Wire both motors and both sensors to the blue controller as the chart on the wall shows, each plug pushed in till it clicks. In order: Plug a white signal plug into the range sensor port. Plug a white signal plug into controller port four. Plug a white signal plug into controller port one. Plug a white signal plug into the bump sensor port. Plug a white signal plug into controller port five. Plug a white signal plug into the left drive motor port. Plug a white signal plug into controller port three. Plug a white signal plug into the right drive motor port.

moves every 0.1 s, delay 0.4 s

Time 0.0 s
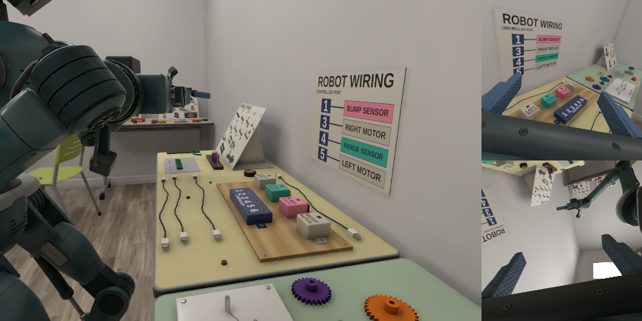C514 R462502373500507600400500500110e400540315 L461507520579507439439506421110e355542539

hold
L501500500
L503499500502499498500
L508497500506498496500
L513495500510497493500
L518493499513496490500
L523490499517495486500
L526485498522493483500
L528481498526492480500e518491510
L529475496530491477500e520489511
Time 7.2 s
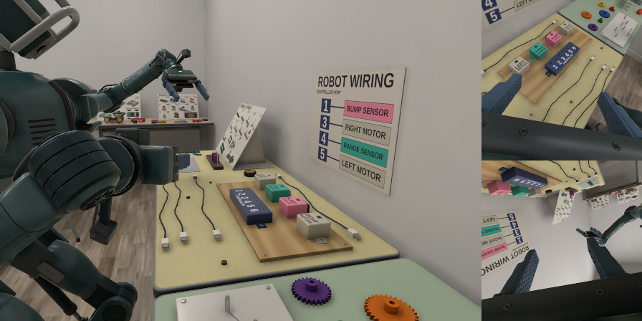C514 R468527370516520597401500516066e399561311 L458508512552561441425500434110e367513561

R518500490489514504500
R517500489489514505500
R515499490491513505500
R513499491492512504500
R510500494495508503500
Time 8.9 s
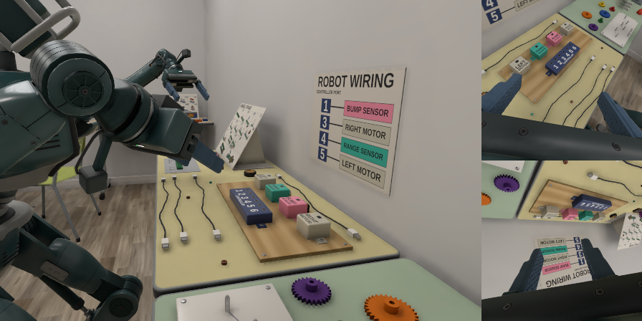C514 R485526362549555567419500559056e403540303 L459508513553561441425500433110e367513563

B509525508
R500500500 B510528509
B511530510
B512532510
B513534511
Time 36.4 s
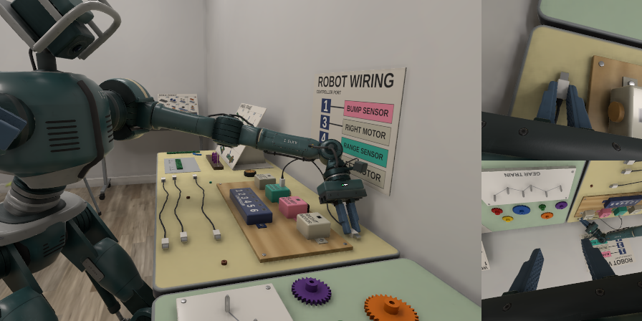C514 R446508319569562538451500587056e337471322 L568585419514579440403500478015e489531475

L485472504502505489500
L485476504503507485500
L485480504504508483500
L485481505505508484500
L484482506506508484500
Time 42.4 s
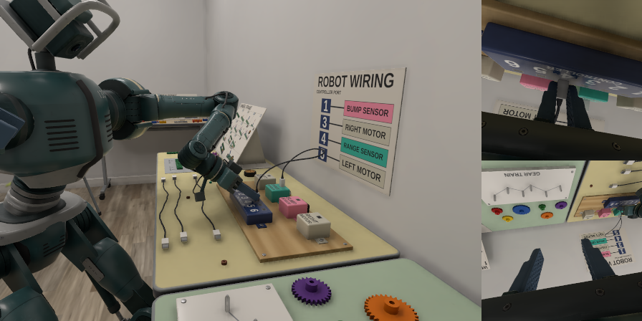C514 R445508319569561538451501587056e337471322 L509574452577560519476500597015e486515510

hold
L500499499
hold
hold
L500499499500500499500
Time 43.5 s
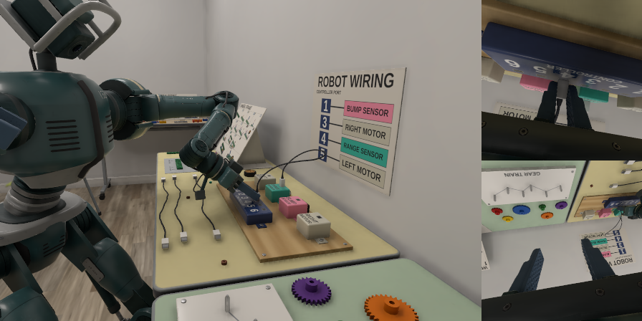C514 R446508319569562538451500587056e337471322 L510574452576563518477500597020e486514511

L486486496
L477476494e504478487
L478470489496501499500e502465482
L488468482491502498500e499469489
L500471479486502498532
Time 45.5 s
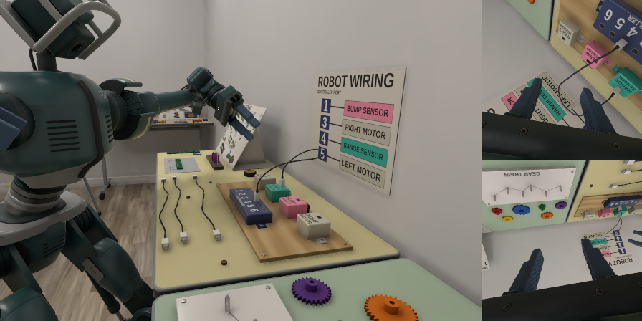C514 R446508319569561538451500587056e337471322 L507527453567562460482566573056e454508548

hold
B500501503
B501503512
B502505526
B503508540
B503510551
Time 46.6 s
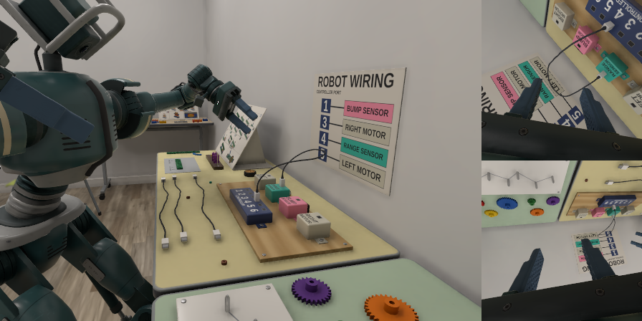C514 R463508331563562547440500580056e358471320 L505526473571562467472568568056e437509562

B504515574
B504514569
B504512560
B504510551
B503507540
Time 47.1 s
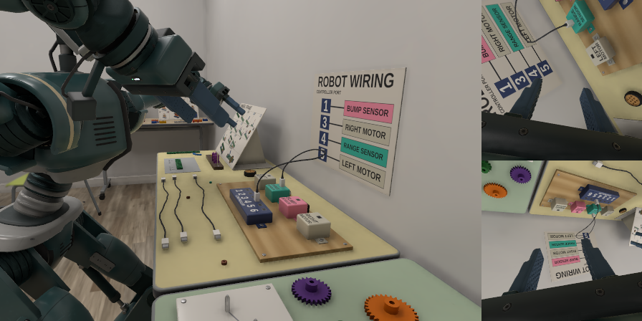C514 R492508364548562562421500561056e394471324 L494526512578562488455568558056e403509579

B502505528
B501503514
hold
hold
hold
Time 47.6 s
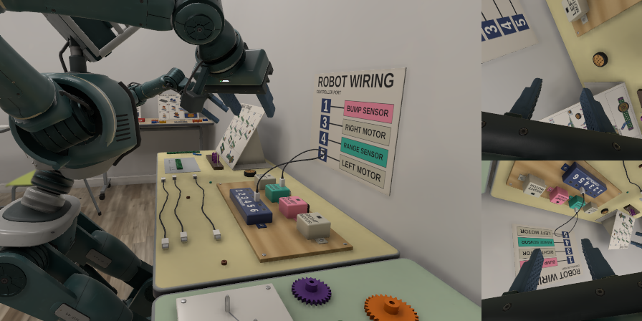C514 R506508392535562570410500544056e416471332 L480526537579562503445568548056e381509584

hold
hold
hold
R498500498e499506496
R497499496501500500500e497512492
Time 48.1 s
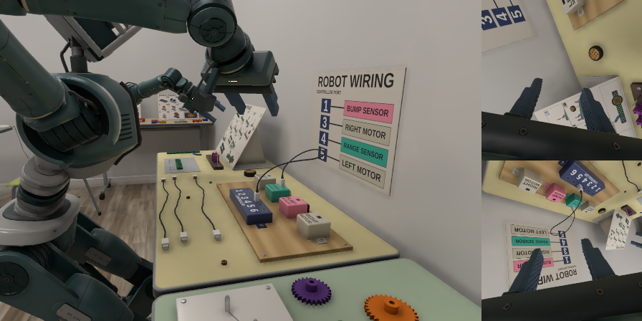C514 R507508393534562571410500543056e417471333 L479526539578562504444568547056e380509584

R495499493502500501500e497520487
R494500492503500501500e498527485
R494502493503500501500e500534483
R495503495502499501500e504538483
R498503498501499501500e510539485
R500503501500499501500e515539488
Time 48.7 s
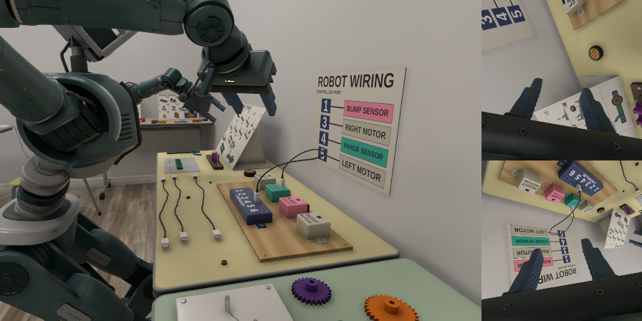C514 R505508391534560573410499543056e415478328 L479526539578562504444568547056e380509585

R502502504499500501500e519536492
R504501506498500500500e521532495
R506500507497500499500e522525498
R506498507497500499500e520521499
R505497506498501499500e518515501
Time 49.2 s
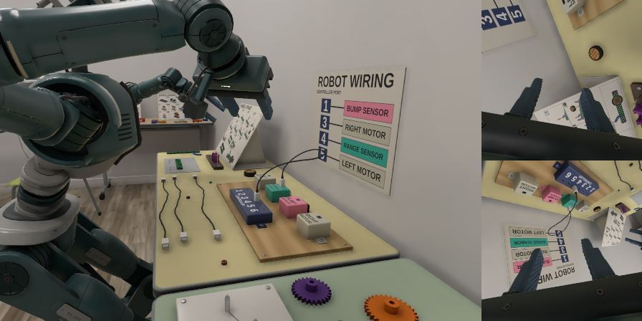C514 R504509390532559574409496542056e421499321 L479526539578562504444568547056e380509585

R504497505498501499500e512510501
R502499504e507505501
hold
R500500500
hold
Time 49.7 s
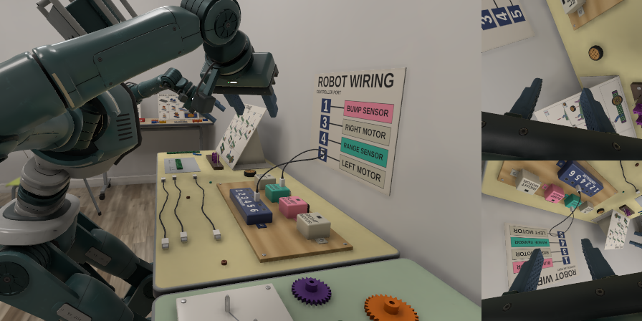C514 R507508393534561571410500543056e430509321 L479526539578562504444568547056e380509585

hold
R499502506500499500500 L499499501498499500500
R499506513500498500500 L499498501495498500500
R497511526500496500500 L498497503491497499500
R495515537500495500500 L496496505487495499500
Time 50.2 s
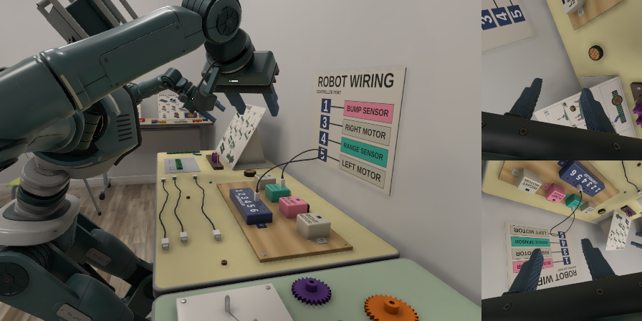C514 R507509394534562571410500543056e431509321 L479526539578562504444568547056e380509585

R492517545500494500500 L495495506484494500500
R489519550500494500500 L495493506482494500500
R487519552500493500500 L495493506482493501500
R485517553499493500500e538517517 L495494506481493501500
R483516552499493500500e538516521 L495494506482493502500
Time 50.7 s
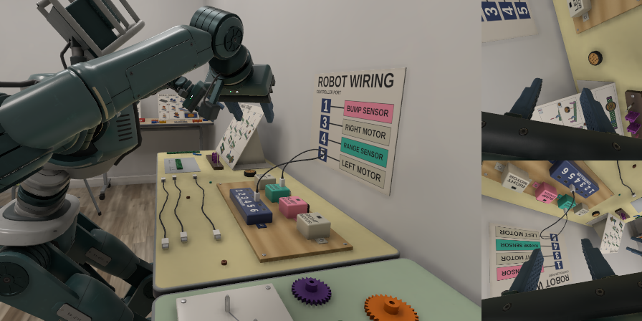C514 R505515409529562573407500537056e440513323 L477524541579562498441575530056e376511584

R481516551500493500500 L495494506482493502500
R480516551500493500500 L495493506482493503500
R480515550500493500500 L495494506482494503500
R479515551500493500500 L495494506482494504500
R478515549500493500500 L495494506482493504500
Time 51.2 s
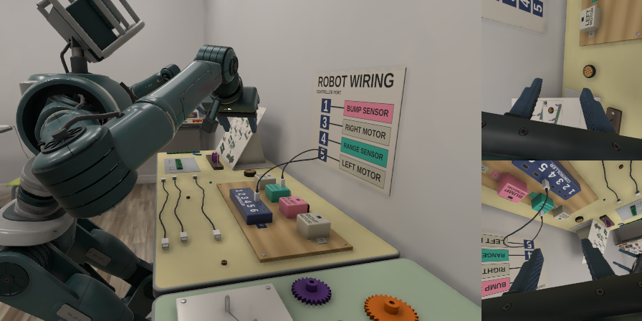C514 R497524436519563576403500524056e460523333 L475520544578562488438578496056e370514583

R477515549499493500500 L495494506482493505500
R476516548499493500500 L495494506483493505500
R476517549500493500500 L495494506483493506500
R476517547500493500500 L495494505483493506500
R476518547500493500500 L495494506483493506500
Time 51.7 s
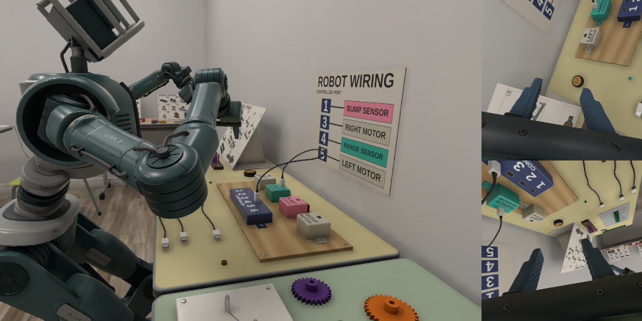C514 R486532463509563577401500512056e478530354 L472517547575562477434566463056e367515582

R476519547500493499500e511510548 L494494506483494507500
R476521546500493500500e507510547 L494493506484494508500
R477523545500493500500e503512545 L495493506484493508500
R478527544500493500500e500512542 L496493505484493508500
R479529543500493500500e496514541 L495494506484493509500
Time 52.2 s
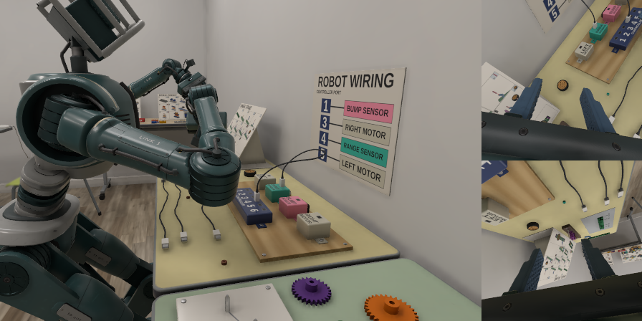C514 R473542489499564577400500498056e488536380 L469513550571562466434542438056e365516582

R480531542500493500500 L495494505486494509500
R482534540500493500500 L496495505488494508500
R486534534500493500500 L497496503491496505500
R490532528500494500500 L498498502494498503500
R495524520500496500500 L499499501497499502500
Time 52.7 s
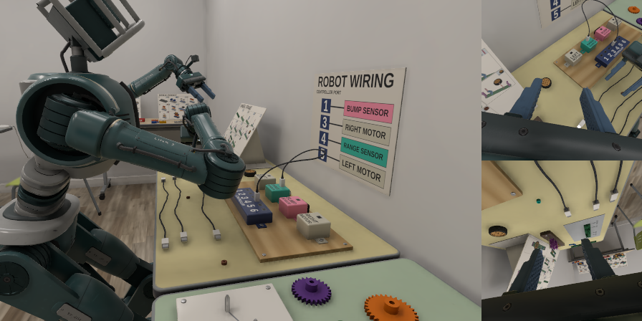C514 R461556513489564576401500485056e488543403 L467510553566562457439511422056e366515582

R498517512500498500500
R500508504500499500500
R500503501
hold
hold
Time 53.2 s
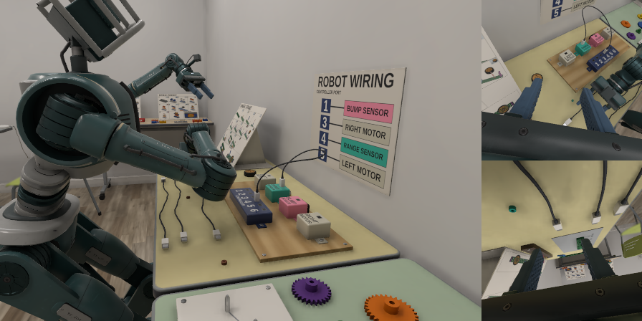C514 R456570526482565574403500476056e483549414 L466508554564562454442500419056e367515582

hold
hold
L500500499
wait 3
R500503504500500500474
R499507509
R497515516
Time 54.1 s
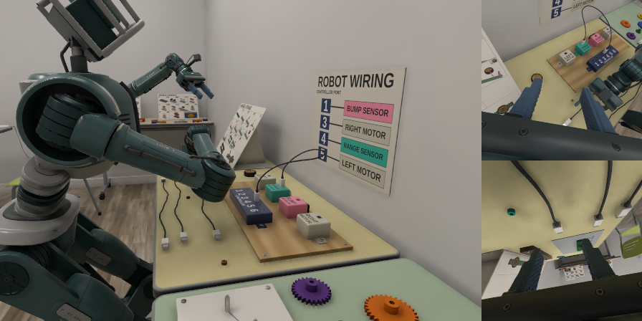C514 R456571527482565574403500476056e483549414 L466508554564562454442500419056e367515582

R497521521
R497522521
R497520517
R498516512
R499513508
R499510506
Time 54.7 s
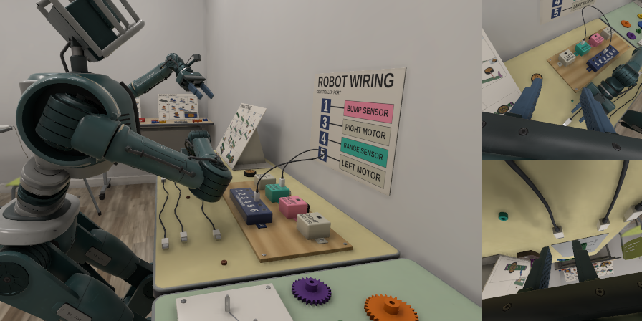C514 R455578534481565574403500476030e479552421 L466508554564562454442500419056e367515582

R500508504
hold
R500505502500500500470
hold
hold
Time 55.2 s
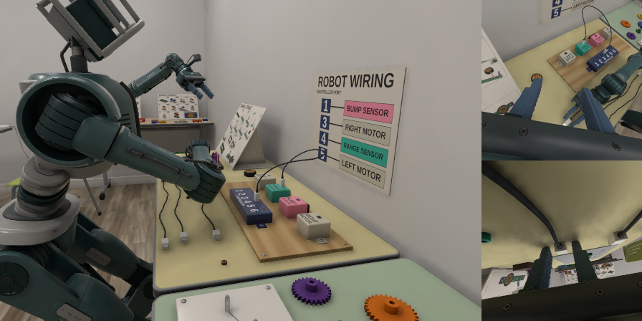C514 R455585539481565574403500476030e476554425 L466508554564562454442500419056e367515582

R500506502499501499500
hold
hold
hold
hold
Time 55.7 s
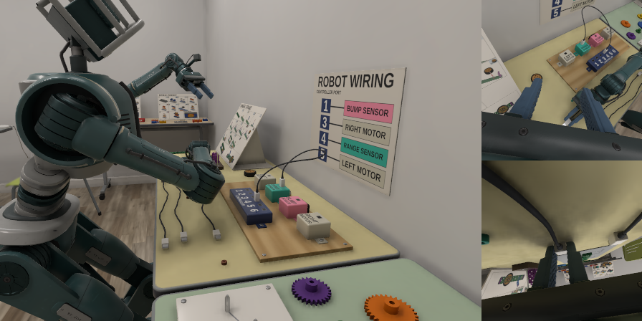C514 R455585539481564574403500475015e476554425 L466508554564562454442500419056e367515582

R501499500
R501491499
R502475496500500499500
R502461492500499497500
R504457490501498491500
R505458489502497486500
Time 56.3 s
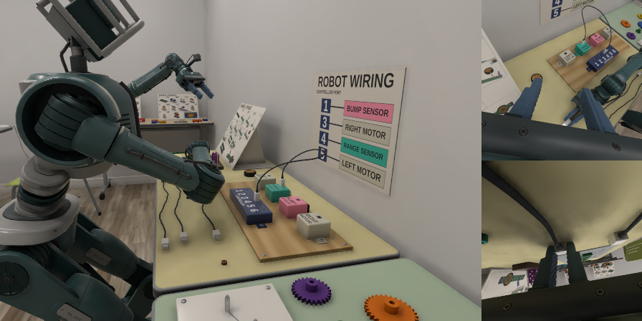C514 R455584539482565574403500476015e477554425 L466509554564562454442500419056e367515582

R505463488501496483500
R506468488500496481500
R508472488500495481500
R509474487499495481500
R510476485498495481500
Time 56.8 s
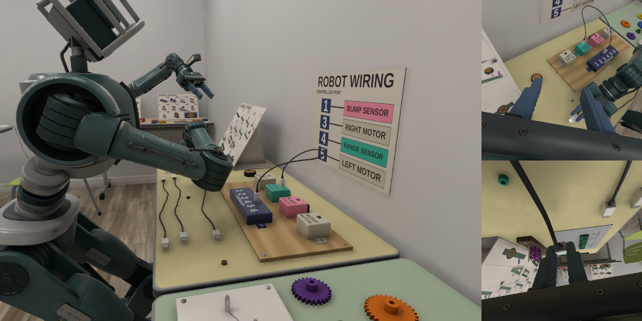C514 R456564535489565575405515473015e483542423 L466508554564561454442500419056e367515582

R511478484497495481500
R513480483497496482500
R514482482496495482500
R516484481495495482500
R517486480494495482500
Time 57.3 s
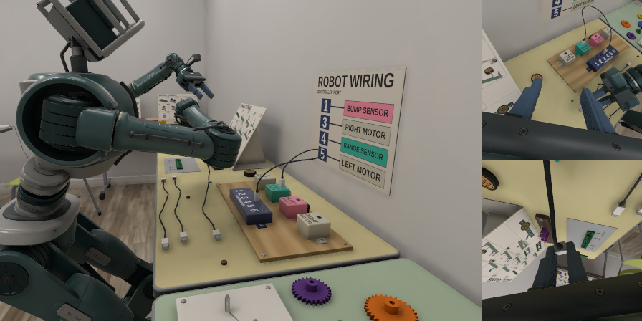C514 R461550527506568573419546465015e488527420 L466508554564561454442500419056e367515582

R518488479493495483500
R518490479492495484500
R519492478491495484500
R520494477490495484500
R520495477490494484500
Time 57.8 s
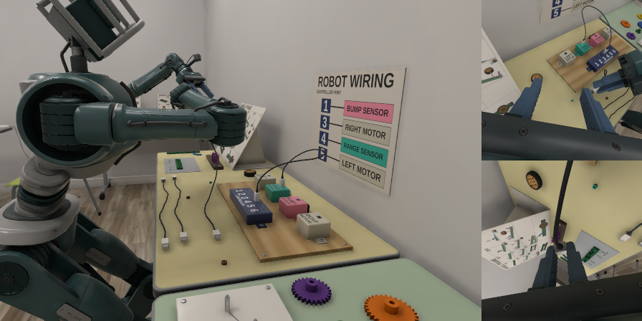C514 R469541517523569569441566453015e491514414 L466508554564561454442500419056e367515582

R520496477489494485500
R521498476488494485500
R521499476488494486500e498483484
R521500477487494487500e498483484
R521502477486494487500
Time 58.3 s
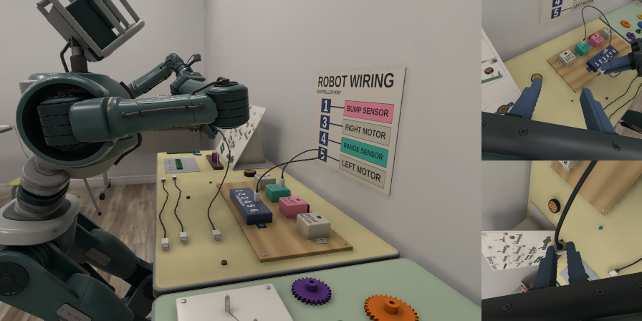C514 R479537505537571560467570437015e492504405 L466508554564561454442500419056e367515582

R520504478486494488500
R519505478486494489500
R518506478485494490500
R517508479484494490500
R516511481484493491500
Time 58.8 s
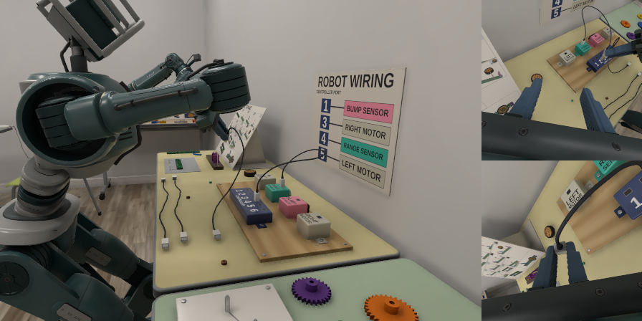C514 R490538493549573548492558419015e491497397 L466508554564561454442500419056e367515582

R515514483484493492500
R513517485483493493500
R511519487483493494500
R508525490484493495500
R506531492485494495500
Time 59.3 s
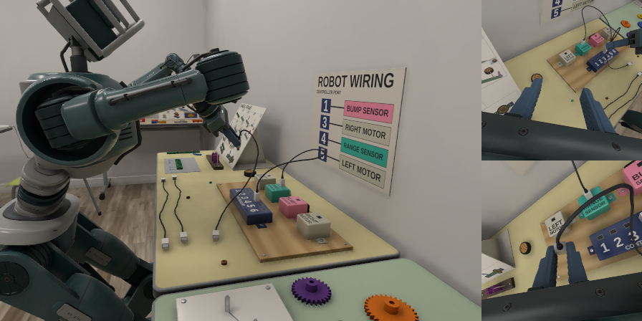C514 R499542482557575533512533406015e490493392 L466508554564562454442500419056e367515582

R503536495489496497500
R502538497494498499500
R501530499498499500500
R500519500
R499508500
